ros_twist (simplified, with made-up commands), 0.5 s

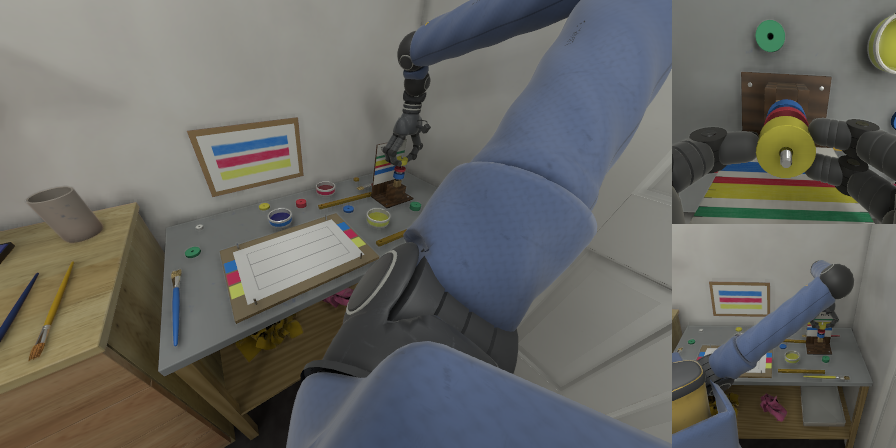R 244 -942 165, 1 1 -100, 56 83 1, 34, tips 0 -29 158, 15 27 160, -15 27 160. Base. Head -63 37. Camera 90 -86 504, 36 -71 -61, -89 -46 0

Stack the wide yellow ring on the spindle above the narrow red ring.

twist: {linear: {x: 0.000, y: 0.001, z: -0.030}, angular: {x: 0.00, y: 0.00, z: 0.00}}
gripper: {position: 0.019}
thumb: {thumb_x: 0.000, thumb_y: -0.005, thumb_z: 0.004}
index: {index_x: 0.000, index_y: 0.005, index_z: 0.001}
middle: {middle_x: 0.000, middle_y: 0.004, middle_z: 0.001}
cmd_vel: {linear: {x: 0.000, y: 0.000}, angular: {z: 0.000}}
head: {pan: 0.00, tilt: 0.00}
